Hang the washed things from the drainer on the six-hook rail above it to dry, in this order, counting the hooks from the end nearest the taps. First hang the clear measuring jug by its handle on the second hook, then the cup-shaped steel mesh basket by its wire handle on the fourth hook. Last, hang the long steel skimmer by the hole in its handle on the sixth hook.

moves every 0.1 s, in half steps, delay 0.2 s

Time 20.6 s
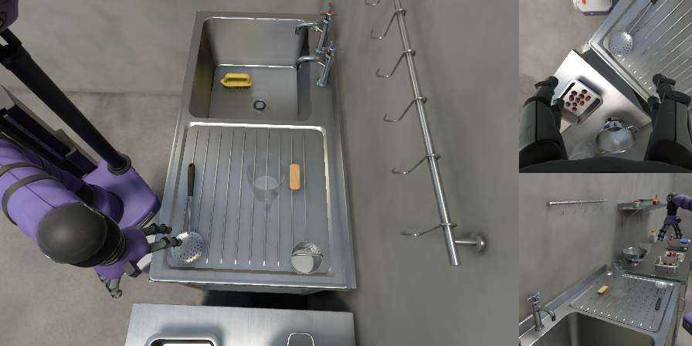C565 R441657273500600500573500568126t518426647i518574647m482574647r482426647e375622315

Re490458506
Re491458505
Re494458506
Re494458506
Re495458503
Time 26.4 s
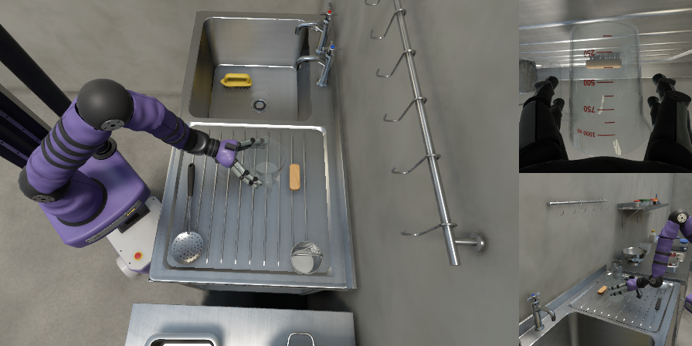C565 R503719359592538487515500599126t518426647i518574647m482574647r482426647e425619341

hold
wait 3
R499500503
hold
hold
hold
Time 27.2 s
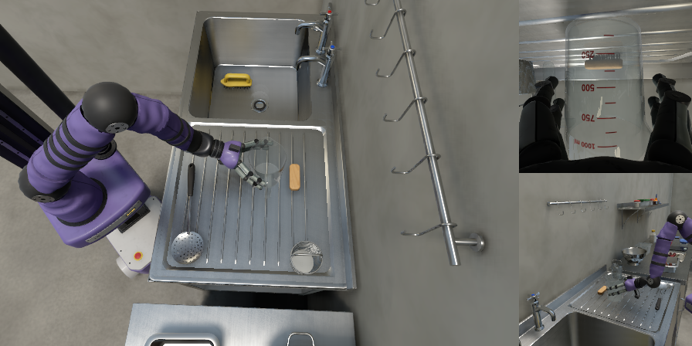C565 R504720359592537486515500599126t518426647i518574647m482574647r482426647e426620341

Rt500505500i500495500m500495500r500505500
hold
Rt500505500m500495500
Rt500503500i500496500m500496500r500504500
Rt500503500i500496500m500495500r500504500
Rt500503500i500496500m500495500r500504500
Rt500503500i500496500m500501500r500499500
Rt500503500i500496500
Ri500496499
Rt500503500i500496500
Rt500508502i500487502m500484503r500515503
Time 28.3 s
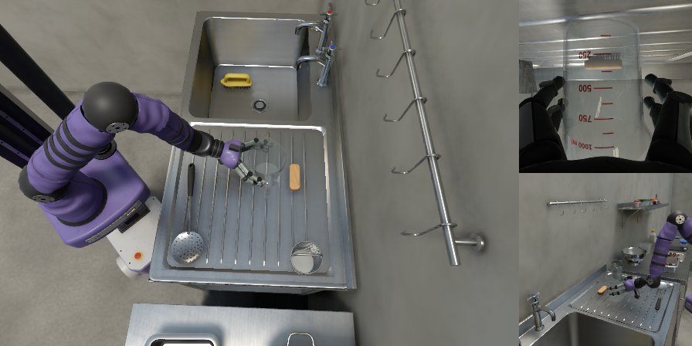C565 R504720359592537486515500599111t518436647i518562647m482568646r482432647e426620342

Rt500519502i500471502m500468503r500532503
Rt500529502i500457499m500456501r500544501
Rm500459501
Rt500528501m500461501
Rm500462501
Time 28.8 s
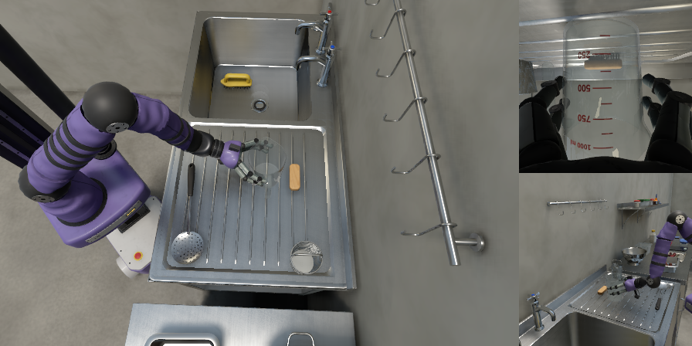C565 R504720359592538486514500599106t518438647i518559647m482563647r482435647e426620341

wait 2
R500458500
R500418500
R498400501
R498402501e425438490
R501402502e424446493
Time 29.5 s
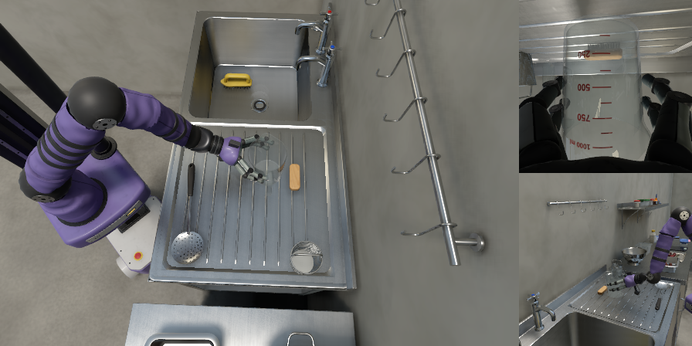C565 R504711359592538486515500599105t518438648i518559647m482562647r482435647e420614340

R502402503497500499500e429454493
R510406513493500500500
R517410525486500499500
R527416538476500498500
R534426550468500497500
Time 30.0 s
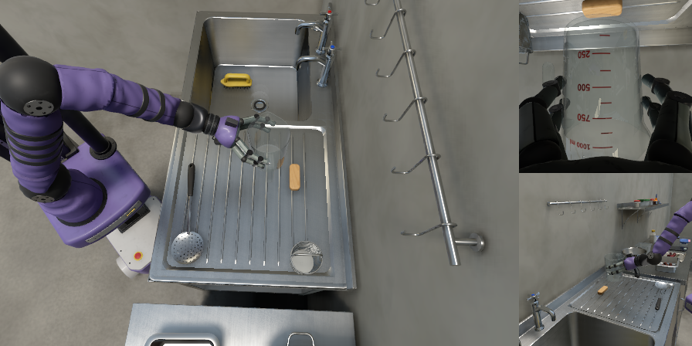C565 R505684361592537486514503599105t518438648i518559647m482562647r482435647e401600338

R538440554466500497500
R539448556463500496500
R539452556463500496500
R539450556464500498500
R541446548464500498500
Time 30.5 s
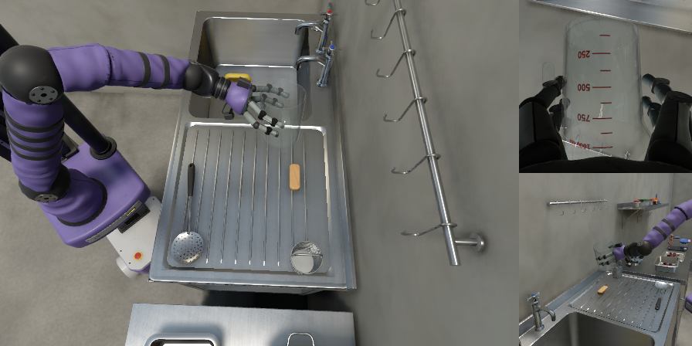C565 R515665373592530476515531594105t518438648i518559647m482562647r482435647e402601345

R545440541466500497500
R546432531466500497500
R545428518467500496500
R543426503475498496500
R543426491477498497500
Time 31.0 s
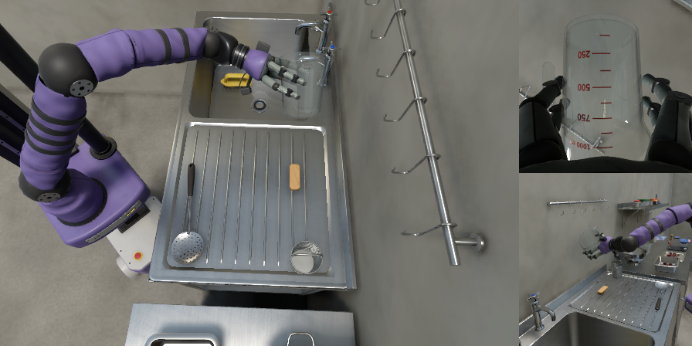C565 R527648386592519467516560578105t518438648i518559647m482562647r482435647e410609355

R542428485480500498500
R538434485483500498500
R522460490489498497500
R507486496
R498496501500500500500
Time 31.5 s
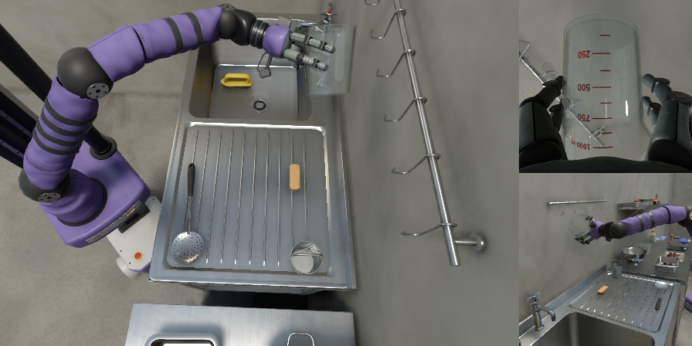C565 R539628384593510464517575564105t518438648i518559647m482562647r482435647e415614357

R498498501500500500500
R503498501
R521492500498500501500
R539486500499500503500
R546488499500500504500
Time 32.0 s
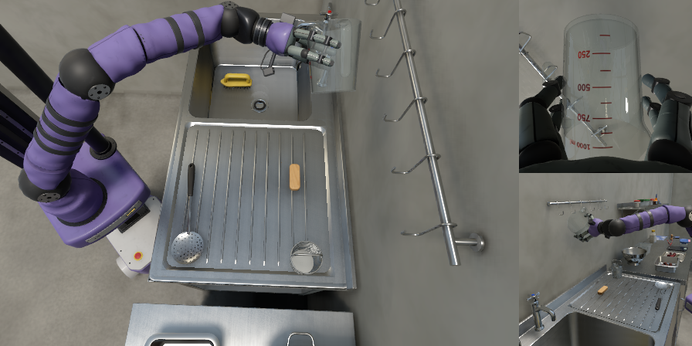C565 R540627383593509464517576563105t518438648i518559647m482562647r482435647e415614356

R545490497
R540492498
R537498500
R530504499
R522510499
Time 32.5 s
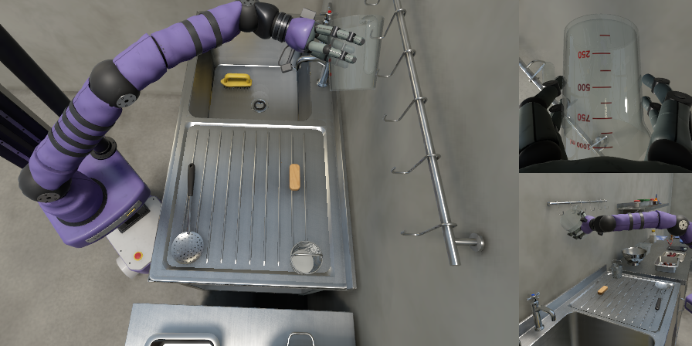C565 R552624383593511464515577563105t518438648i518559647m482562647r482435647e425625360

R512516500
R503522501
R498522501
R499520498
R499512498
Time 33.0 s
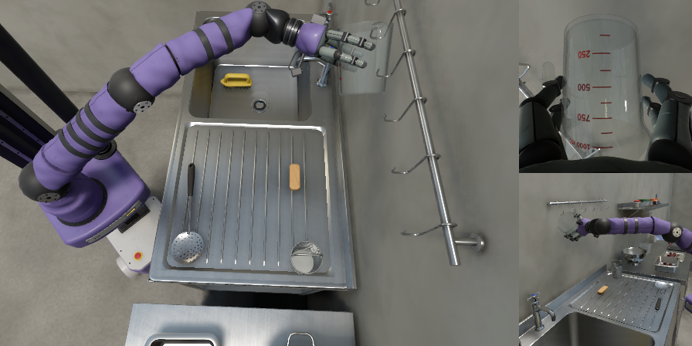C565 R557628383593511464515577562105t518438648i518559647m482562647r482435647e429632362

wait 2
Rt500521501i500468500m500472502r500533502
Rt500507501i500489501m500490502r500511502
Rt500499500i500501500m500500501r500499500
R500500500t500499500i500501500m500501500r500499500
Rt500498500i500501500m500501500r500498500
Ri500502501m500501501r500498501
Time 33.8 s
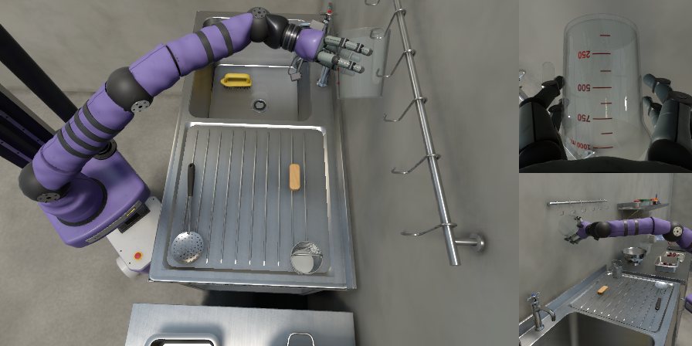C565 R557631383593511464515577562109t518436647i518561647m482565647r482433647e428631361

Rt500494500i500507501m500504501r500495501
Rt500492500i500512500m500508500r500495500
Rt500493499i500509499m500508499
Rm500504499
hold
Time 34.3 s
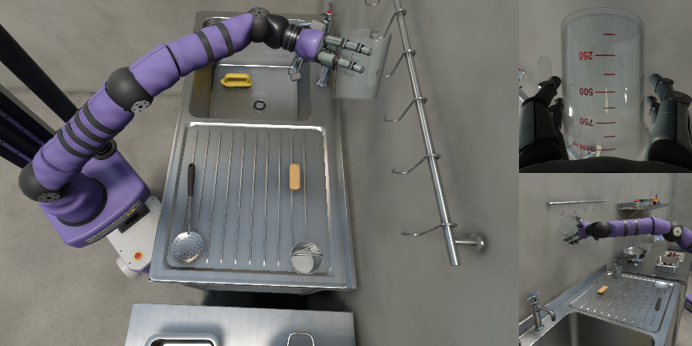C565 R557631383593511464515577562126t518428647i518572647m482573647r482427647e428631361

Rt500499500m500499500
Rm500498500
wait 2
R474496508
R448492518m500500501
R432488526
